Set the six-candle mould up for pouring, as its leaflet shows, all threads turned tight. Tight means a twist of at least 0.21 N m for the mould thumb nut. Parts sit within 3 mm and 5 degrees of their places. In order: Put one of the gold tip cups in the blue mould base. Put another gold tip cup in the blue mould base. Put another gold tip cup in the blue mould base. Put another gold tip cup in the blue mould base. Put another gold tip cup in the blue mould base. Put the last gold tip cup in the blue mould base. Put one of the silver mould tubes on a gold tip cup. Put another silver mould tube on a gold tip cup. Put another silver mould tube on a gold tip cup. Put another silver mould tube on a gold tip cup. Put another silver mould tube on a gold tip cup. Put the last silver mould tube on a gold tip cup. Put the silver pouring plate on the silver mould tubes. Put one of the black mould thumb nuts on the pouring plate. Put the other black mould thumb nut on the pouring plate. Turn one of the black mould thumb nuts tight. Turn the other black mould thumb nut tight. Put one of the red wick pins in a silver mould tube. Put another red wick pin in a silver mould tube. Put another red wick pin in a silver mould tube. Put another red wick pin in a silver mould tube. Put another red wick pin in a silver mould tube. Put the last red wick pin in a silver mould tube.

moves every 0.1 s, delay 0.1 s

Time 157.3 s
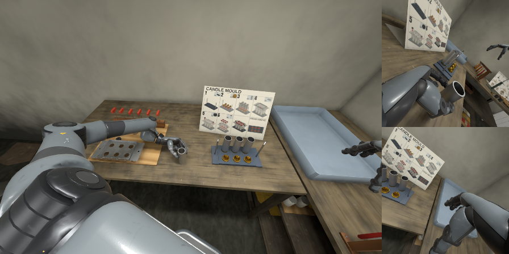C545 R622588294500600500532500595096t517487622i529606623m506607625r482607621e616554181 L485644345552527419419484443020t516479623i525431625m506455563r486457557e404575312 E527545

L500502500499500502500e499505497
L500504500499500503500e500504498
L500504500e501505499
L500505500e501507498
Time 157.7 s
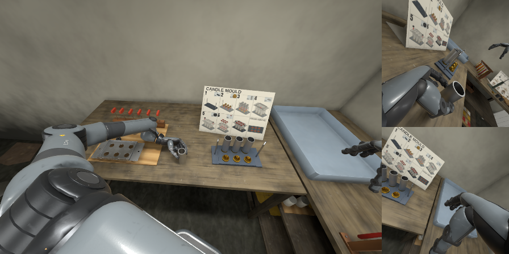C545 R622588294500600500532500595096t517487622i529606623m506607625r482607621e616555181 L485645345551528419420482443020t516479623i525431625m506455563r486457557e403576311 E527545

L500506500e501508498
L500505500e501507498
L500505499e502508499
R500500500 L500499500e500499501
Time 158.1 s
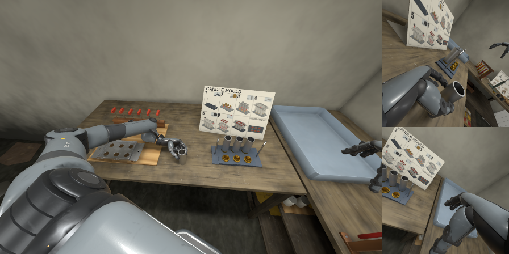C545 R622588294500600500532500595096t517487622i529606623m506607625r482607621e616555181 L485647345551528419420482443020t517480624i525431625m506455563r486457557e404579311 E527545

hold
L500500500
hold
hold
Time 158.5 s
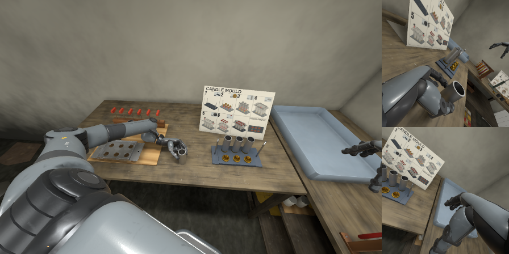C545 R622588294500600500532500595096t517487622i529606623m506607625r482607621e616554181 L485647345551528419420482443020t517480624i525431625m506455563r486457557e404579310 E527545

hold
Lt503489498i499511497
Lt501497500i500503500
Lt500501500i500499500
Lt500501500i500499500e500504498
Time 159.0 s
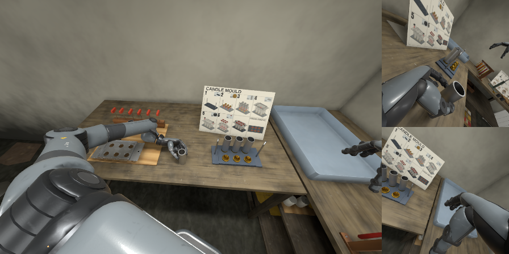C545 R622588294500600500532500595096t517487622i529606623m506607625r482607621e616554181 L485647345551528419420482443021t517481624i526430625m506455563r486457557e404579311 E527545

Lt500502500i500498500
L500500499499500500500t500502500i500498500
Lt500507500i501492500m500501503r500501502
Lt500511500i501487500m500501507r500502506
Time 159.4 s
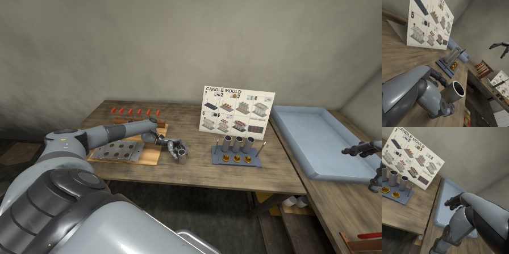C545 R622588294500600500532500595096t517487622i529606623m506607625r482607621e616554181 L485647345551527419420481443025t517483624i526428625m506455564r486457557e404580310 E527545

Lt500509500m500502507r500503507
Lt500505500m500500507r500502506
Lm500500505r500500504
Lr500500503
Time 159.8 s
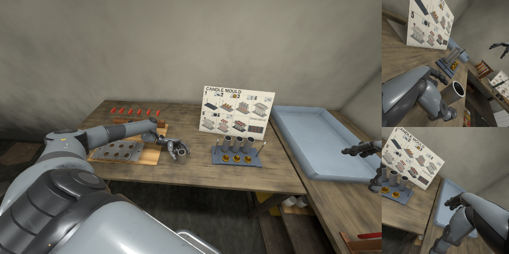C545 R622588294500600500532500595096t517487622i529606623m506607625r482607621e616554181 L485647345551527419420481443039t516492624i527416625m506457572r487460564e404580310 E527545

hold
hold
Le499503498
hold
Lm500500501e499505496
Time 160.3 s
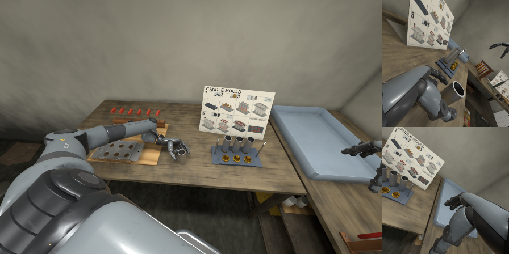C545 R622588294500600500532500595096t517487622i529606623m506607625r482607621e616554181 L485647345551527419420481443040t516493624i527416625m506457574r487460566e403580310 E527545

hold
L499499503e500506497
L494496511e501507497
L491492514501501500500e502507498
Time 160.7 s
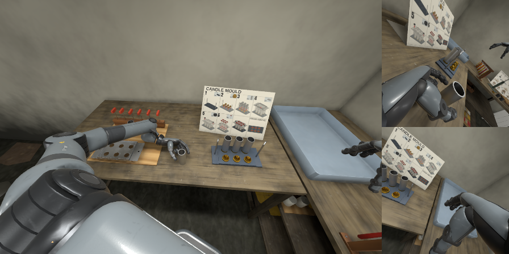C545 R622588294500600500532500595096t517487622i529606623m506607625r482607621e616554181 L485647346551527419420481443040t516493624i527416625m506457575r487460566e403582308 E527545

L495485508505503500500e497499497
L501481500509505501500e492494495
L503484497513508501500e493491498
L503489497515510501500
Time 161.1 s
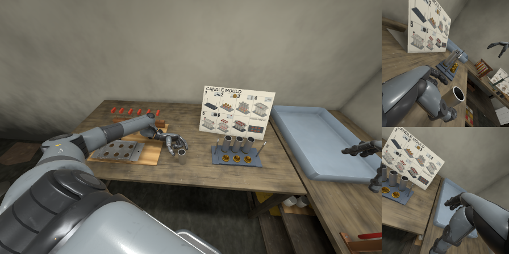C545 R622588294500600500532500595096t517487622i529606623m506607625r482607621e616554181 L483641349548533419418485445040t516493624i527416625m506457575r487460566e402582307 E527545

L503493498516510501500
L502493499517510501500
L502494498516510501500
L502494497516510502500
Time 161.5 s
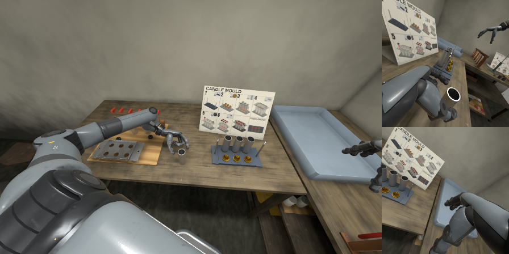C545 R622588294500600500532500595096t517487622i529606623m506607625r482607621e616554181 L483638348535554423410495456040t516493624i527416625m506457575r487460566e400578307 E527545

L502494497516510502500
L502494497516510501500
L502494497516510501500
L502495497516510501500
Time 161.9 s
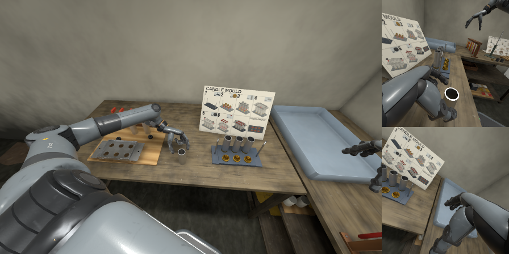C545 R622588294500600500532500595096t517487622i529606623m506607625r482607621e616554181 L484636347523572434405503470040t516493624i527416625m506457575r487460566e399574308 E527545

L502494497516510501500
L502495496516510501500
L501495496516510501500
L501495497516510501500
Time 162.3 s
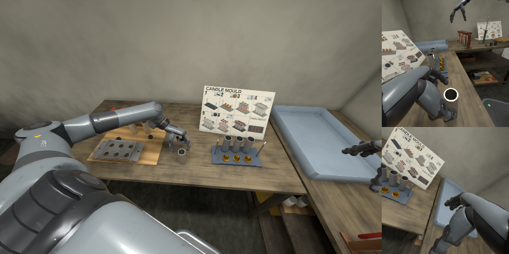C545 R622588294500600500532500595096t517487622i529606623m506607625r482607621e616554181 L484634347512587452401506486040t516493624i527416625m506457575r487460566e397569307 E527545

L502494497516510501500e496484499
L502494496516510502500e495483498
L502495495516510502500
L502495495516510501500
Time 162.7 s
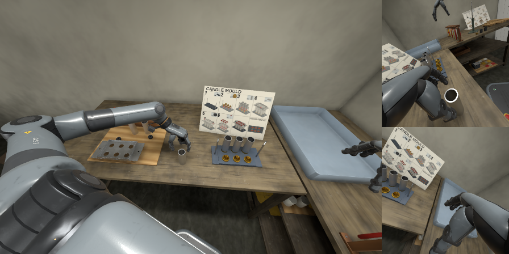C545 R622588294500600500532500595096t517487622i529606623m506607625r482607621e616554181 L485632346504596473400505503040t516493624i527416625m506457575r487460566e395563306 E527545

L501494495516510501500
L501492495514509501500
L502488495509505500500
L503487495504502500500
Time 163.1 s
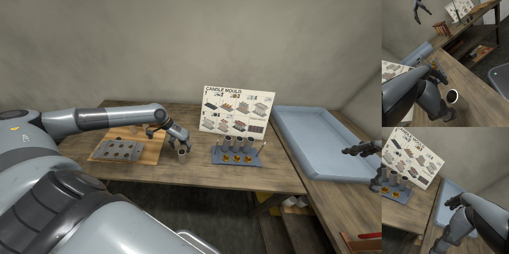C545 R622588294500600500532500595096t517487622i529606623m506607625r482607621e616554181 L485630345500600496402501519040t516493624i527416625m506457575r487460566e393557304 E527545

L502493496
hold
hold
hold
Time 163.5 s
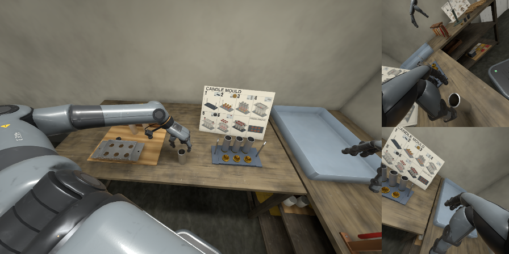C545 R622588294500600500532500595096t517487622i529606623m506607625r482607621e616554181 L486626344500600500402500520040t516493624i527416625m506457575r487460566e392554304 E527545

hold
L500499500i500499500
Lt500503500i500495500m500499506
Lt500510500i501490500m500493525
Lt500516499i502483499m500468544
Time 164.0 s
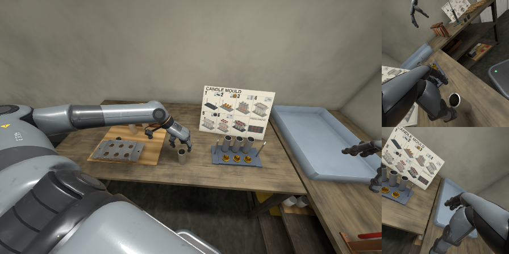C545 R622588294500600500532500595096t517487622i529606623m506607625r482607621e616554181 L486626344500600500402500520043t516494624i527413625m506457578r487460566e392554304 E527545

Lt501517498i502484498m500445541
Li501491499m500448524
Li501495499m500465506
Lm500484500
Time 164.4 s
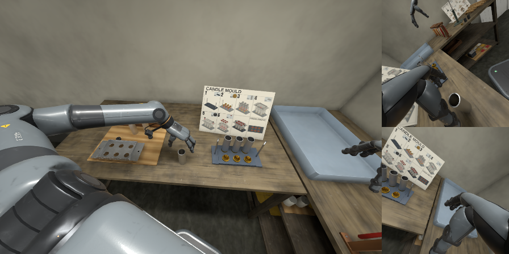C545 R622588294500600500532500595096t517487622i529606623m506607625r482607621e616554181 L486626344500600500402500520095t517511622i529396624m506404625r487460566e392554304 E527545

Lt500501500
hold
hold
L500501500t500489502i500504501m500506500
L500503500i499510501m500511500
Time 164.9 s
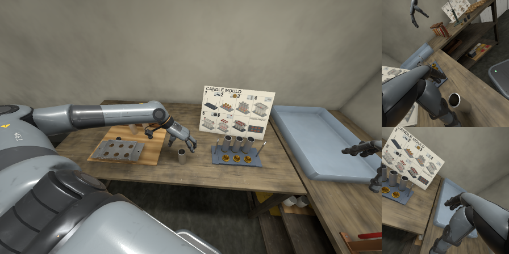C545 R622588294500600500532500595096t517487622i529606623m506607625r482607621e616554181 L486626344500600500402500520096t517513622i529394623m506394624r487460566e392554304 E527545

L499504500t500490501i499511501m500512500
L499505500t499490500i499512500m500512500
L500506500t499490500i499511500m500512500
L500506499t500489500i499511500m500512500
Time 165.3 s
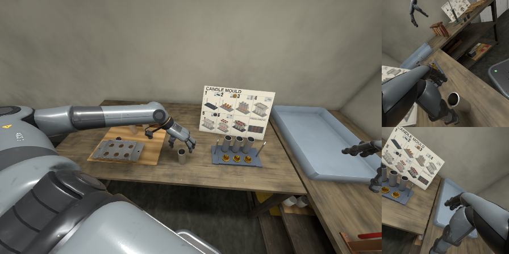C545 R622588294500600500532500595096t517487622i529606623m506607625r482607621e616554181 L486628344500600500402500520077t517500624i528406625m506406624r487460566e392555304 E527545

L500505500t500497500i500501500m500503500
L500505500t500494500i500501500m500501500
L500505500t500499500i500502500m500502500
L500506500t500497500i500504500m500505500
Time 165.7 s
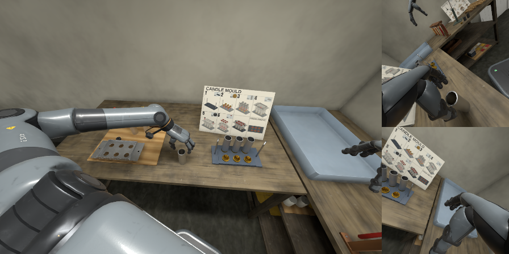C545 R622588294500600500532500595096t517487622i529606623m506607625r482607621e616554181 L486630344500600500402500520061t517492624i527413625m506415624r487460566e392557304 E527545

L500506500t500497500i500505500m500505500
L500505500t500500499i500501500m500501500
L500505499t500494500i500503500m500502500r500500499
L500506499t500499500m500501500r500500501
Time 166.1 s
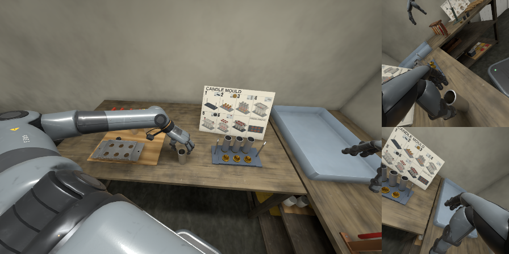C545 R622588294500600500532500595096t517487622i529606623m506607625r482607621e616554181 L486633344500600500402500520053t517488624i527418625m506419624r487460566e393558304 E527545

L500506500t500496500m500502500r500499500
L500505500t500491499i500505499m500505499r500499498
L500504500t500501500i500501500m500500501r500499500
L500504500t500502500m500499500r500500501
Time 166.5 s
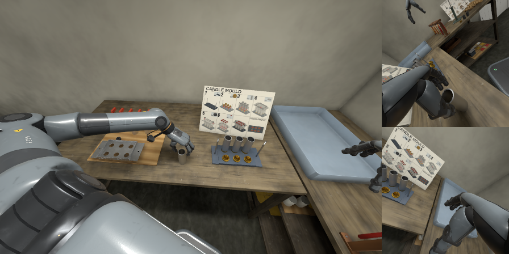C545 R622588294500600500532500595096t517487622i529606623m506607625r482607621e616554181 L486635343500600500402500520046t517484623i526421625m506422624r487459566e393560304 E527545

L500504500
Li500499500
L500501500
hold
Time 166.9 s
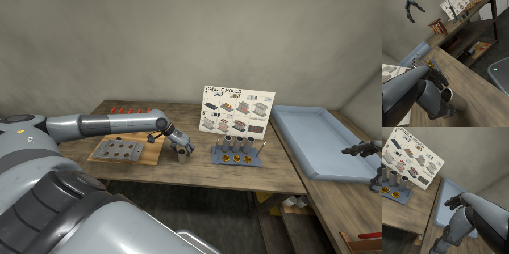C545 R622588294500600500532500595096t517487622i529606623m506607625r482607621e616554181 L486637343500600500402500520048t517485623i526421625m506421624r487459567e393561304 E527545

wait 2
Lt500495500i500505500m500505500
hold
Lt500495500i500505500
Lt500496500i500505500m500505500
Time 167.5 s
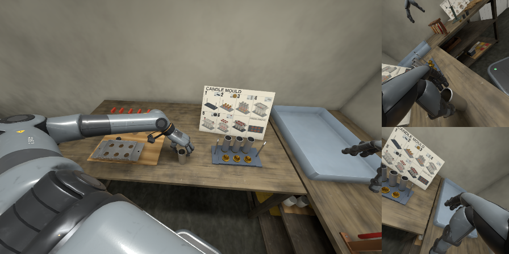C545 R622588294500600500532500595096t517487622i529606623m506607625r482607621e616554181 L486637344500600500402500520042t517483623i526424625m506424624r487459567e393561304 E527545

Lt500496500i500505500m500505500
Li500505500
Lt500501500i500502500m500505500
Li500500499m500505500
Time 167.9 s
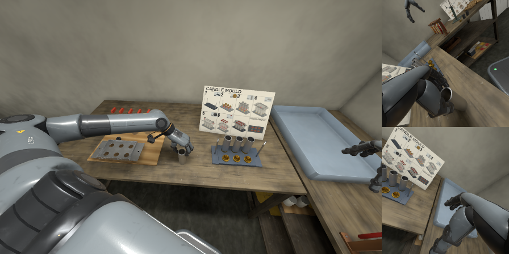C545 R622588294500600500532500595096t517487622i529606623m506607625r482607621e616554181 L486637344500600500402500520034t517480624i526429625m506429624r487459567e393561304 E527545

Lt500496500i500502500m500501500
Lt501488498i500505499m500502499r500500498
Lt501486498r500500497
Lt501487497i499506498m500504498
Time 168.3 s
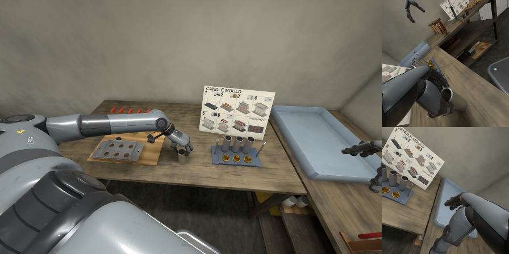C545 R622588294500600500532500595096t517487622i529606623m506607625r482607621e616554181 L486637344500600500402500520033t517480624i526430625m506431625r487459567e393561304 E527545

L500497500t501487497i499507498m500505498r500500497
L500491500t501486497i499509498m500507498r500500497
L505483500
L514476500r500500497
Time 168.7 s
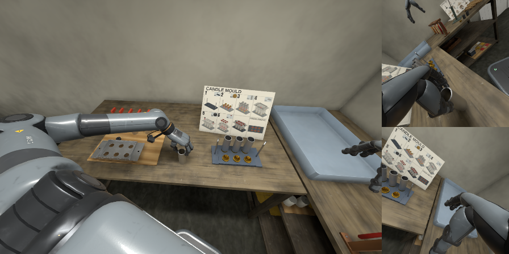C545 R622588294500600500532500595096t517487622i529606623m506607625r482607621e616554181 L486635343500600500402500520032t517478623i526430624m506430624r487459563e393560304 E527545

L527477500t502485497m500507498
L542484500500501500500t502483496i499510498m500508497r500500497
L552490501t502481496i499511498m500509497r500499497e529529526
L554495501e535527527
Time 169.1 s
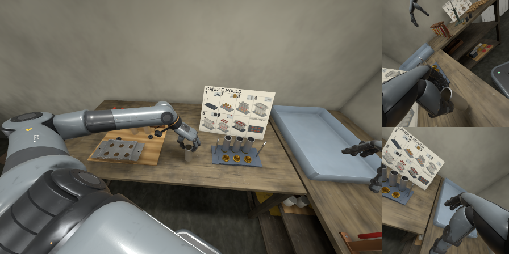C544 R622588294500600500532500595096t517487622i529606623m506607625r482607621e616554181 L498627344500600500402500521031t517478623i526430624m506431624r487459560e398565310 E527545

L555496501501501499500
L555497500r500499499
L555497500501501499500
L555497500
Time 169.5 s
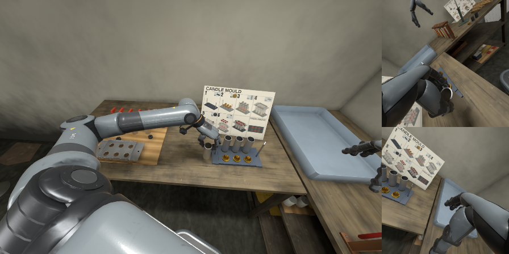C545 R622588294500600500532500595096t517487622i529606623m506607625r482607621e616554181 L522625344500600500402500522031t517478624i526430625m506431624r487458557e415576321 E527545

L555497501500501500500
L555498501
L555498500501501499500
L555498500
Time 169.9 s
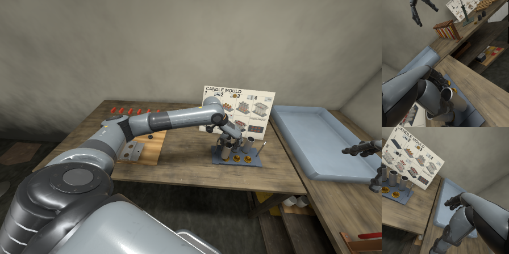C545 R622588294500600500532500595096t517487622i529606623m506607625r482607621e616554181 L546624344499600499403499524031t517478624i526430625m506431624r486457557e438581328 E527545

L553497501
L549498501
L539501501
L524505501
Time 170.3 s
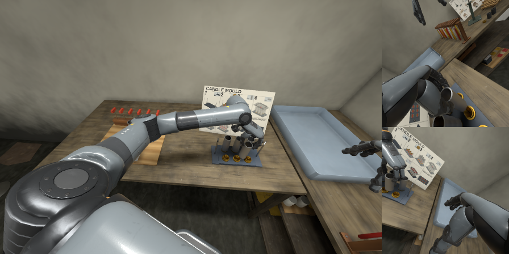C545 R622588294500600500532500595096t517487622i529606623m506607625r482607621e616554181 L570623343499600500403499525031t517478624i526430625m506431624r486457557e461581329 E527545

L511506501
hold
hold
hold
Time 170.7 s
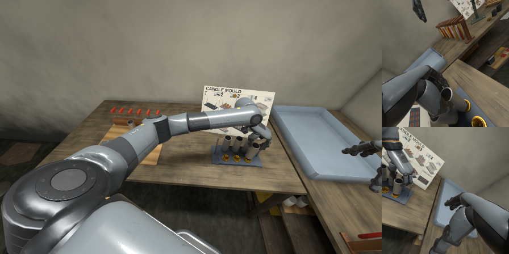C545 R622588294500600500532500595096t517487622i529606623m506607625r482607621e616554181 L576625343500600500403500524031t517478624i526430625m506431624r486457557e468581328 E527545

hold
hold
L500504500498500500500
L500508500496500499500
